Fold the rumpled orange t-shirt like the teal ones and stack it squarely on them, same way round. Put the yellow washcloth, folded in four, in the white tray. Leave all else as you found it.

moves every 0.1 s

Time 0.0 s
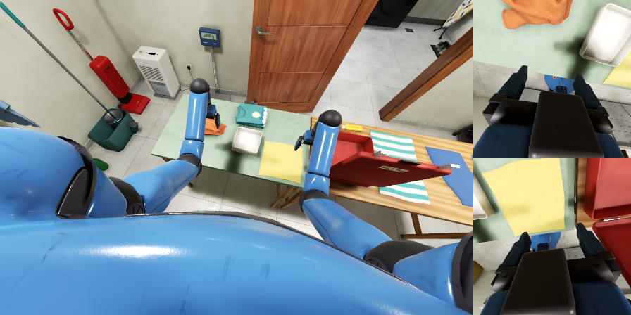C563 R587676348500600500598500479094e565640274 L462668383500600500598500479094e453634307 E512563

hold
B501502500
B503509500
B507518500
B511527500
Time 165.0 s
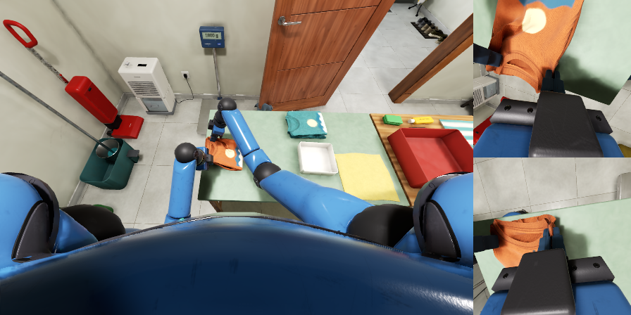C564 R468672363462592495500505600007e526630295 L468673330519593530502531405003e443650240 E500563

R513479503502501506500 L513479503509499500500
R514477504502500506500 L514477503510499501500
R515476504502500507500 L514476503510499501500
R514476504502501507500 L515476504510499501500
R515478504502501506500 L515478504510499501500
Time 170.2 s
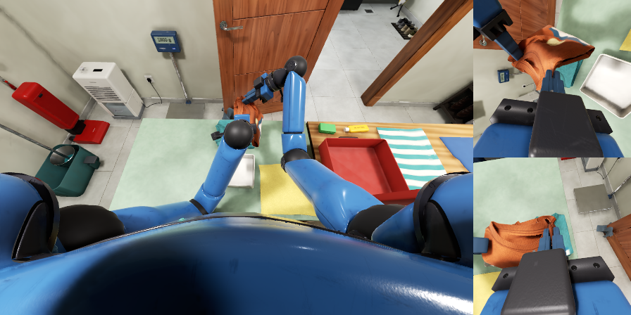C564 R506626381429570510505491599007e549626306 L507627348513571569504569428003e464645268 E500563

hold
hold
hold
hold
hold
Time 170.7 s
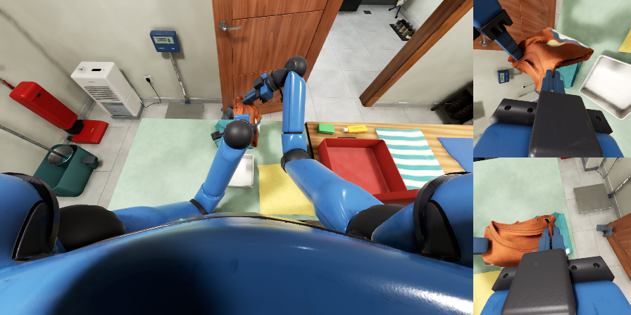C564 R507626382430570510505490599007e551626307 L507627348513571569504569428003e466645268 E500563

hold
hold
hold
hold
hold
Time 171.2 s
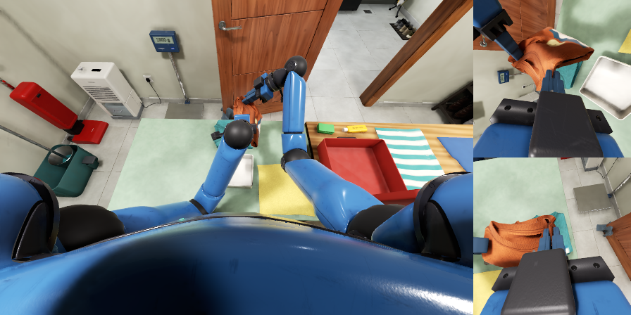C564 R507626381429570510505490599007e550626307 L507627348513571569504569428003e465645268 E500563

hold
hold
hold
hold
R499501502 L499501502
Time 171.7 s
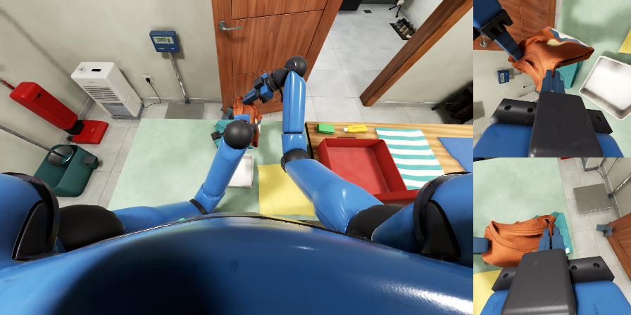C564 R507626381429570510505490599007e550626306 L507627348513571569504569428003e465645268 E500563

R499503504500500499500 L499503504499500500500
R499506508501500497500 L500506507498500499500
R499508511501500497500 L499508511497500499500
R499510514501501496500 L498510514497500499500
R498512515501501495500 L499512515496501499500
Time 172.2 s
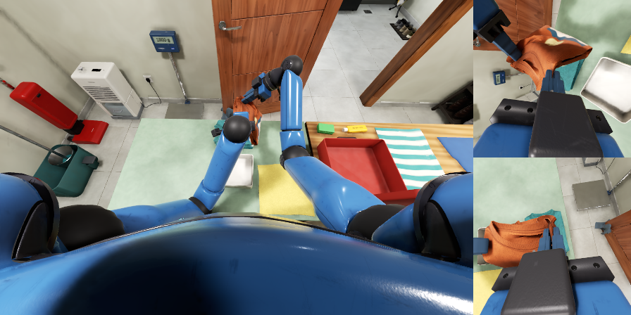C564 R506630386433573511505489599007e549623309 L507631353514574566505566425003e464644271 E500563

R497514515501501495500 L498513515496501499500
R497514515501501495500 L497513514496500499500
R497514514501500495500 L498514513495500499500
R497515512501500494500 L498514512495500499500
R497514510502501494500 L497513509496501499500
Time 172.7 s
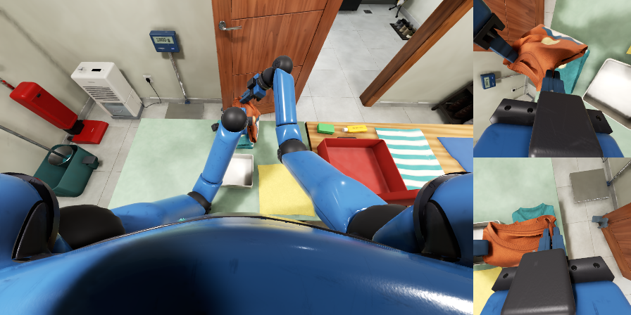C564 R505639394441580512504488599007e546619313 L506639361516580559505559419003e464643275 E500563

R496513506501501495500 L496512506496501499500
R494511503501501496500 L495511503497500499500
R492509501501501497500 L492510501498500499500
R489509500501501497500 L489510500498501498500
R486510500501500497500 L486509500498501498500
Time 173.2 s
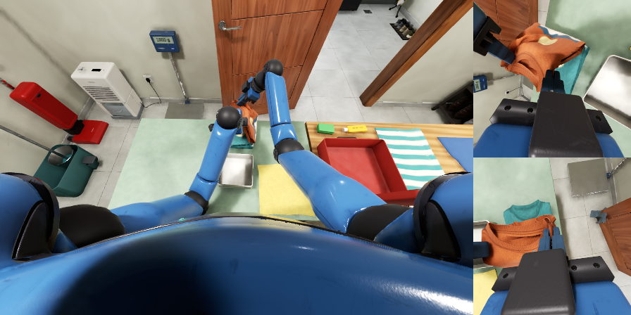C564 R501645396447584514505486599007e542619312 L502645364518582554505554416003e460644275 E500563

R485511501501500497500 L483510499498501499500
R484510501501501497500 L482511500497501499500
R484511500501501497500 L483512500497500498500
R485513500501500497500 L484513499498500498500
R486515500501500497500 L484515499498501498500
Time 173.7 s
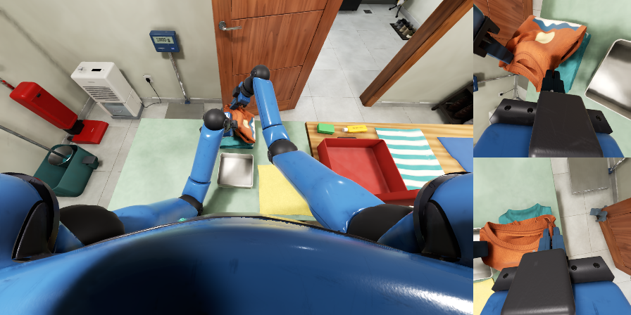C564 R493651397451586515504485599007e537619312 L494651364521584550506550414003e455646272 E500563

R485517499500501497500 L484517500497501498500
R485519500500501497500 L484520500497501498500
R485521500501500496500 L485521500497501498500
R487521500501500496500 L487522499497501498500
R489519500500500496500 L489520499497501498500
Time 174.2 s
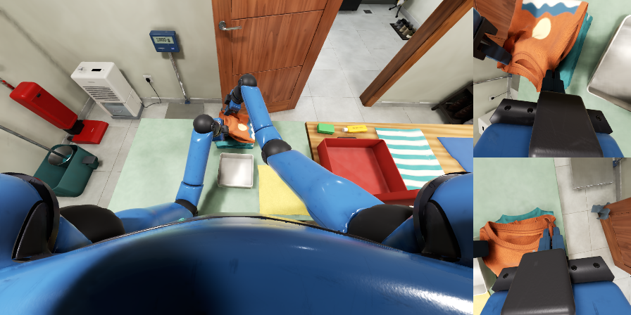C564 R485662397457589515503485599007e532617311 L485662364526585545506545411003e450647268 E500563

R492517500500501497500 L492517499497500499500
R494516499500501498500 L494516500498500500500
R495515500500500498500 L495516500498500500500
R496514501501500498500 L496514500498500500500
R497513500501500498500 L497513499498500501500
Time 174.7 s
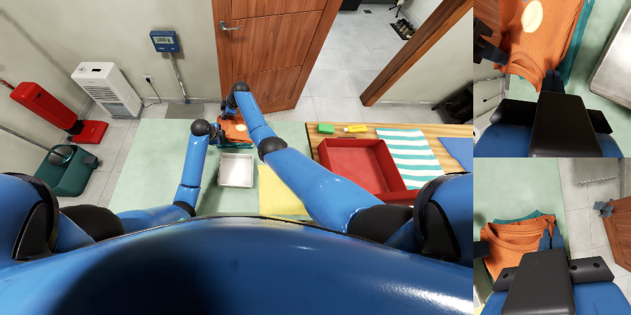C564 R481671397462591515503485599007e528615312 L481672364527587541506541409003e449648266 E500563

R497512499500500498500 L497512499498500500500
R497508499 L498508500
R498506499500500499500 L499505500499500500500
R500505499
L499502500
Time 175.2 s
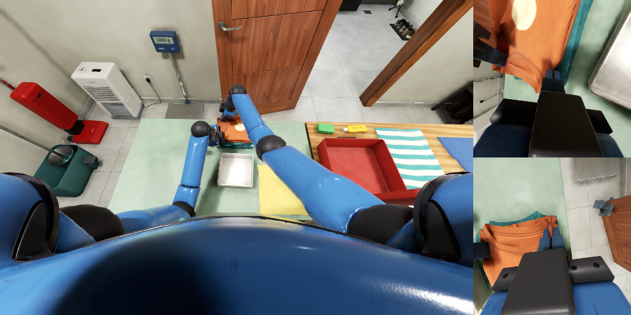C564 R479675397464592516503484599007e527614313 L480676364527588539506539408003e448648266 E500563

hold
R500504500
hold
hold
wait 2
R501503500499500500505 L500502499499500500510
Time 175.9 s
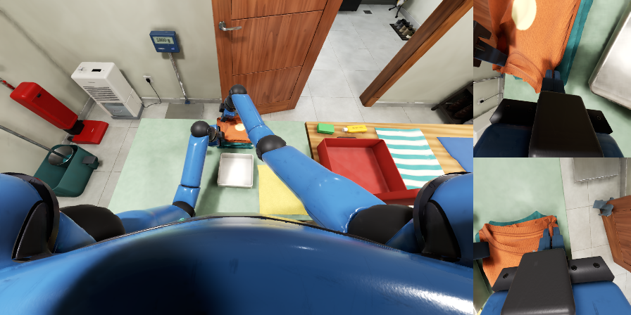C564 R479675397464592516503484599007e527613313 L480676364527588539506539408003e448648266 E500563

R501503501499500500507 L500501498499500500511
R500502502 L499500497
R500501502500501500514 L499499496499500500514
R501500503 L500497496
R501498503500500500507 L501496496500500500508
